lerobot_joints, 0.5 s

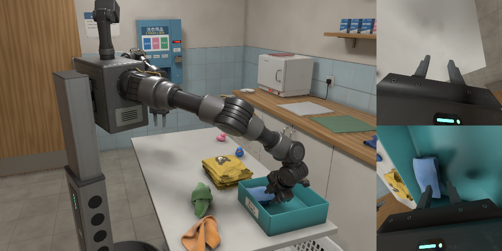R joints 76 74 -118 62 -39 49 -71, 412 -612 870, 19 54 -82, -27 -77 -57, 36. L joints 96 32 -116 123 -68 -8 29, 419 220 942, 0 0 -100, -50 87 0, 44. Torso joints 810. Base. Camera -433 -1229 1533, 56 76 -34, 80 -60 -2
{"right_j1.pos": 75.7, "right_j2.pos": 74.4, "right_j3.pos": -117.9, "right_j4.pos": 61.8, "right_j5.pos": -39.4, "right_j6.pos": 48.6, "right_j7.pos": -71.2, "right_grip.pos": 33, "left_j1.pos": 96.2, "left_j2.pos": 31.7, "left_j3.pos": -116.3, "left_j4.pos": 123.2, "left_j5.pos": -67.5, "left_j6.pos": -7.9, "left_j7.pos": 28.7, "left_grip.pos": 40, "t1.pos": 810.0, "forward.pos": 0.0, "left.pos": 0.0, "turn_left.pos": 0.0}

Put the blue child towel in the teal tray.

{"right_j1.pos": 72.7, "right_j2.pos": 73.3, "right_j3.pos": -116.4, "right_j4.pos": 61.1, "right_j5.pos": -36.6, "right_j6.pos": 49.9, "right_j7.pos": -69.5, "right_grip.pos": 39, "left_j1.pos": 96.2, "left_j2.pos": 31.8, "left_j3.pos": -116.3, "left_j4.pos": 123.2, "left_j5.pos": -67.5, "left_j6.pos": -7.9, "left_j7.pos": 28.6, "left_grip.pos": 40, "t1.pos": 809.9, "forward.pos": 0.0, "left.pos": 0.0, "turn_left.pos": 0.0}
